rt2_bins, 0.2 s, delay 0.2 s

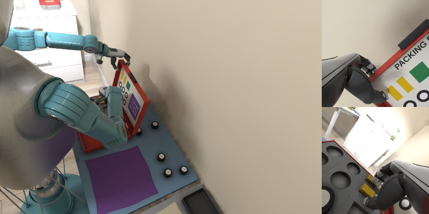R 490 -63 65, 11 13 -99, 64 75 17, 43, tips 14 17 124, 21 75 125, 4 74 126. L 602 -123 265, 23 -20 -95, -71 63 -30, 50, tips 15 -14 124, 21 -79 125, 4 -79 125. Base. Camera -271 -560 986, 68 13 -72, 34 -93 16

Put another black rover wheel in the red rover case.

0 104 105 134 131 132 131 111 128 128 128 128 128 128 128 128 128 128 128 128 128 128 128 123 128 128 128 128 128 128 128 128 128 128 128 128
